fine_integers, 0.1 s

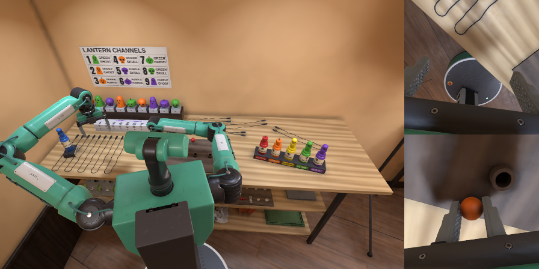R 626 21 35, -1 0 -100, -98 -19 1, 28. L 558 310 302, 0 -1 -100, 29 -96 0, 110. Base. Camera -415 -48 1010, 74 -15 -65, -22 -97 -2
62577,2148,3520,24220,-19974,-108,2834,55805,31004,30217,31015,4676,-28,11000,0,0,0

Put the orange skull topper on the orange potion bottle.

62151,842,6922,24217,-19974,-92,0,55775,31029,30231,31023,4678,-20,11000,-7,-1,0
